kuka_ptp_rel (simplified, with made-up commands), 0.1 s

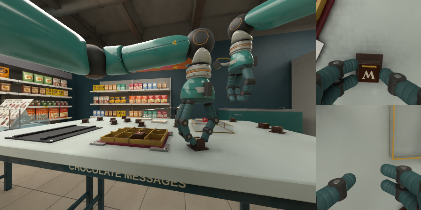R joints 132 48 -83 67 107 -97 41, 605 -105 136, 0 1 -100, 99 14 1, 32, tips 0 -25 145, 12 24 146, -12 24 146. L joints 114 45 -69 104 -86 96 29, 468 30 30, 1 1 -100, 59 -81 0, 26, tips 0 23 146, 12 -21 147, -12 -21 147. Torso joints 366. Base. Head 20 0. Camera 177 31 111, 94 35 0, 35 -94 0

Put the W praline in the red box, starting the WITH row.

R: GRIP(31.8)
L: GRIP(9.2)
L: SET_thumb({thumb_x 0.0, thumb_y -7.9, thumb_z -3.5})
L: SET_index({index_x 0.0, index_y 6.4, index_z -2.2})
L: SET_middle({middle_x 0.0, middle_y 6.4, middle_z -2.5})
